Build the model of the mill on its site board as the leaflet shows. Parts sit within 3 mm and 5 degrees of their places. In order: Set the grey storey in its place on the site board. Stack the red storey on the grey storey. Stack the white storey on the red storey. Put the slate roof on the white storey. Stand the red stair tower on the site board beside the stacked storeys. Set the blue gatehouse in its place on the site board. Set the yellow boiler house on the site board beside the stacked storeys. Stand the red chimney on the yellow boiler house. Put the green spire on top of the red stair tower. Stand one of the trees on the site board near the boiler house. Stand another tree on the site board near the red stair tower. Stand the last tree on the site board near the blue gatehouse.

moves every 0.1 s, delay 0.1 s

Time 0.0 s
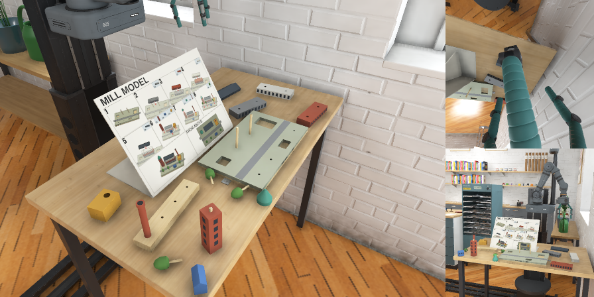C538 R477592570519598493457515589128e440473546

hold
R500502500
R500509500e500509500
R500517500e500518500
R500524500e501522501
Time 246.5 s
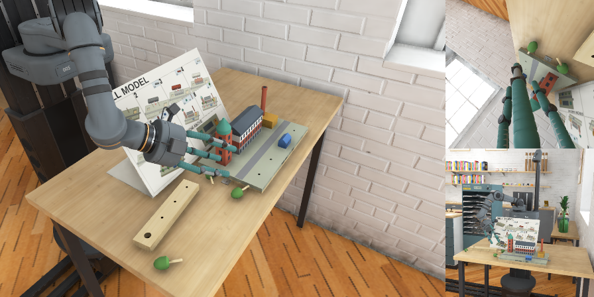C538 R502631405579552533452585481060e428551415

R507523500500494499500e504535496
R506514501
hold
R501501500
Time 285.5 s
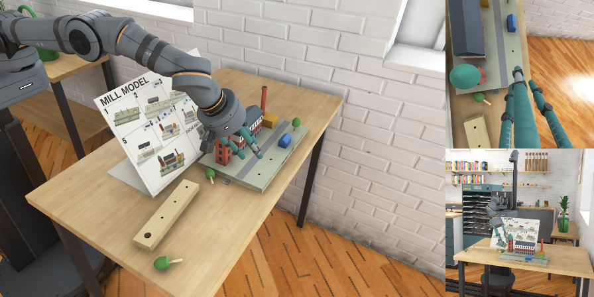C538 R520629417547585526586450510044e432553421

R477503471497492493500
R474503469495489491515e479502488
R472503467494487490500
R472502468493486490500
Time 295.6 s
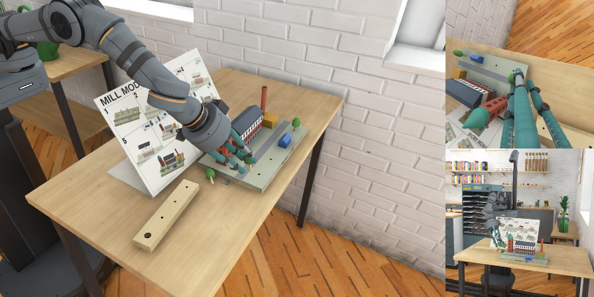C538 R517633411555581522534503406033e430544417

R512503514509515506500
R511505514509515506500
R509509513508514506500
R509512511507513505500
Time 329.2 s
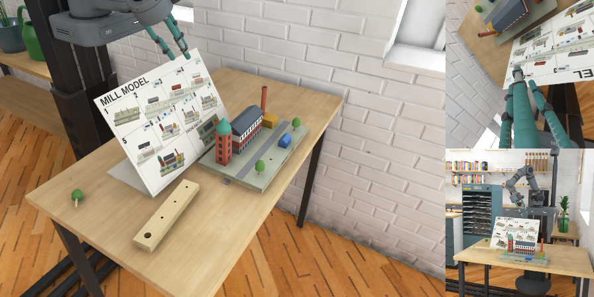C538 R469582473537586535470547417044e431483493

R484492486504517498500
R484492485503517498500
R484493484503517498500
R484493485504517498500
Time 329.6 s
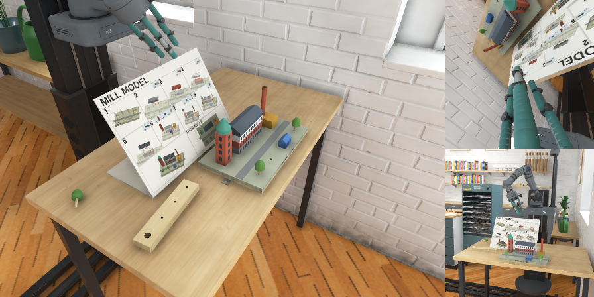C538 R462578467548583528451552430044e424481493

R484492485504517498514
R484492485503518497500
R483493485503517497500
R483493485503517497500
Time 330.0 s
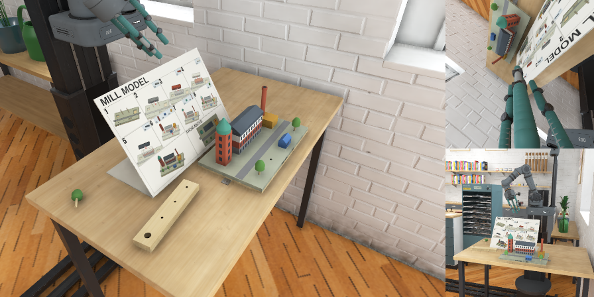C538 R455575460558580518437558448053e418480493

R484493484503517497500
R484494484502517497500
R483496485502518496500
R483497485502518496500
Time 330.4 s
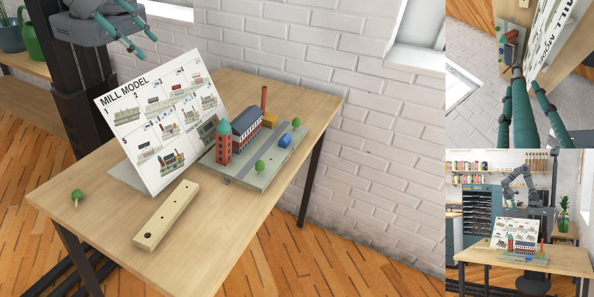C538 R447572453565576505429563468058e412479494

R483498484502517496500
R483499484502517497500
R484499484501517497500
R485499486501515496500
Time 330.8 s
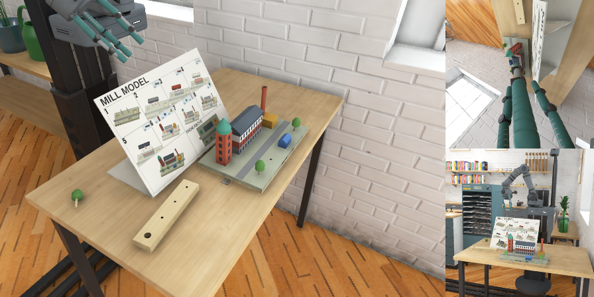C538 R440571446568572489427568490058e408479494

R487499488501513497500
R489500490501511498500
R493500493500507498500
R497500497500503499500
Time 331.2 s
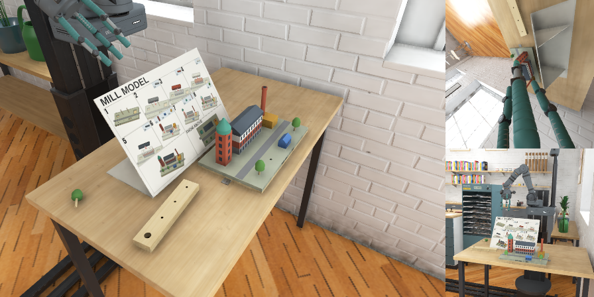C538 R435571441568569477430571504058e406479494

R499500499500501500500
hold
hold
R496500496500504499500
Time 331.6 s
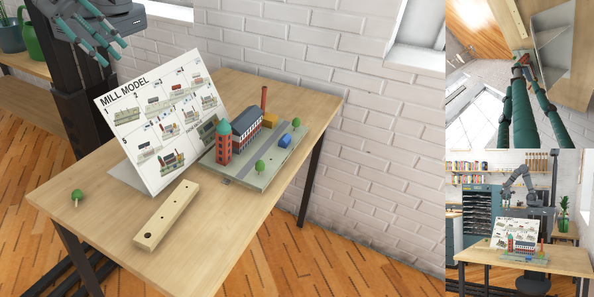C538 R434571441568569476430571505058e406479494

R491500492500509498500
R486500488500513497500
R483500486500516496500
R482501484501518495500
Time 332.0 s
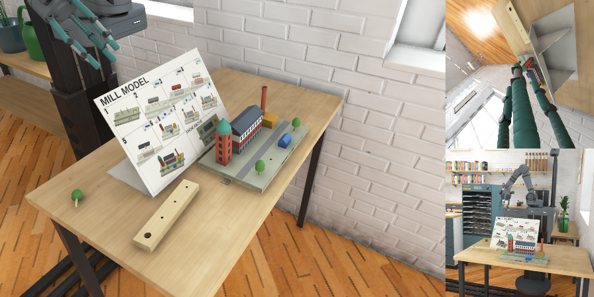C538 R429571436566566463436574518058e404479495

R482501483500518495500
R482500483499517496500e498502503
R481500484499517496500e498502505
R482501484499518496500e499503504
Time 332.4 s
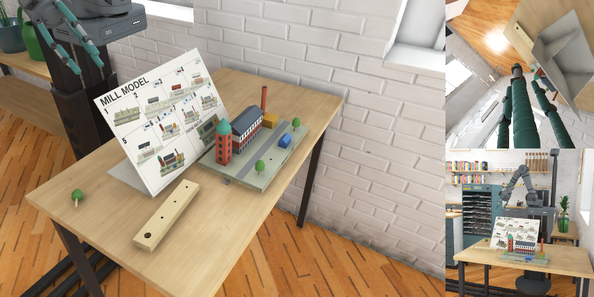C538 R420571429558561447448579533058e401480495

R482502483499518496500e499504503
R481505483499518496500e498505501
R481509483498518496500e496509499
R481519483497518496500e491516493
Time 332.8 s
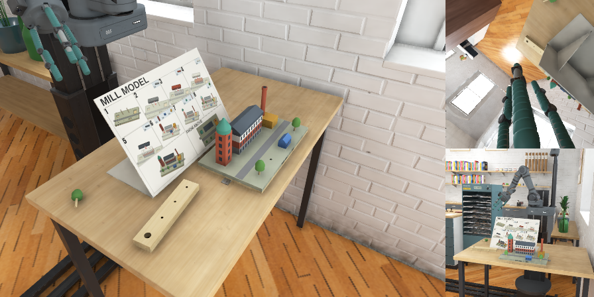C538 R412574421546556431464583544058e400482495

R481530484497518496500e485522484
R482540485498517496500e481529476
R483547486498515497500e481538474
R484550488498514498500
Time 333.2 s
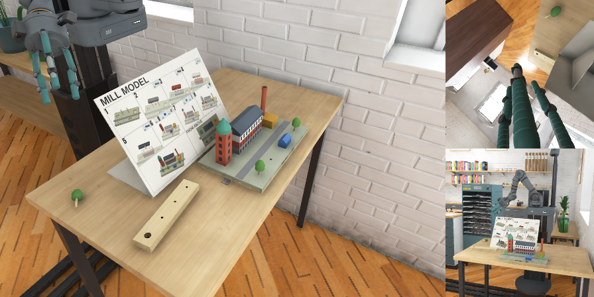C538 R404590415531551420481586548058e392495486

R486551490498513498500
R490552492498510499500
R494553495499506500500
R497553497500503500500
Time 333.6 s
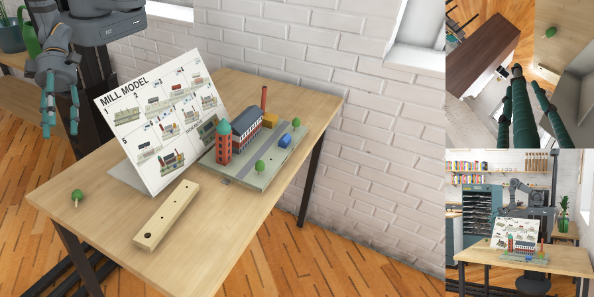C538 R400613411520549415490587548058e385518475

R500552498
R501548498
R502541496
R502531494
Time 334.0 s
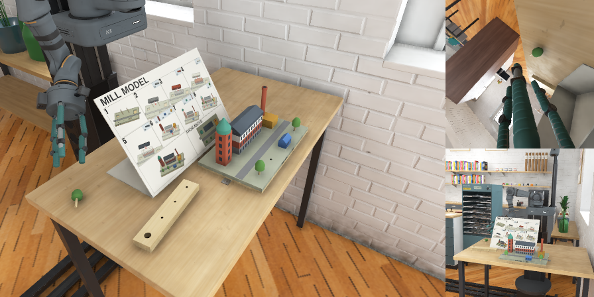C538 R400633410519548415490587548058e382539469

R502520494
R501510497
hold
hold
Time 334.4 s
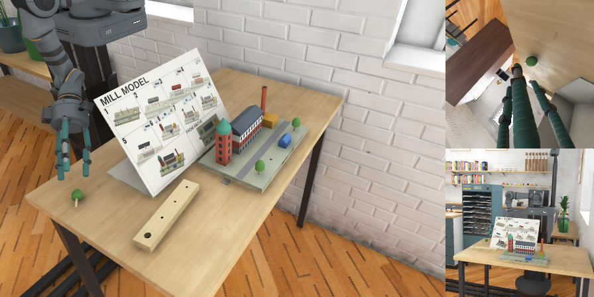C538 R400639408519549415490587548058e383545467

hold
hold
R499509500500497500497
R499518500500494500500
